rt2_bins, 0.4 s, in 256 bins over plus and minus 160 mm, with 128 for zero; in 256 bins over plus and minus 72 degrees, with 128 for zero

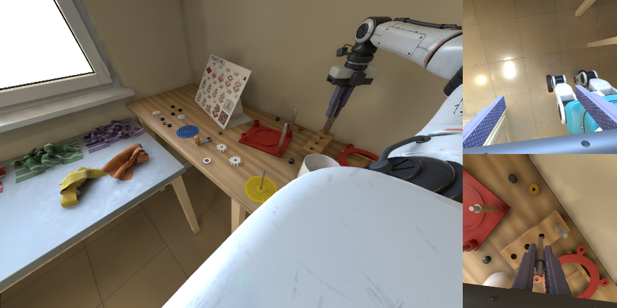R 232 -741 162, 0 0 -100, -71 -71 0, 15. L 257 270 308, 0 0 -100, 0 -100 0, 128. Base. Head -46 43. Camera 128 -60 465, 51 -52 -68, -72 -70 0

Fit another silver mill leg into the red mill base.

0 181 173 153 128 128 127 255 128 128 128 128 128 128 0 128 128 128 128 128
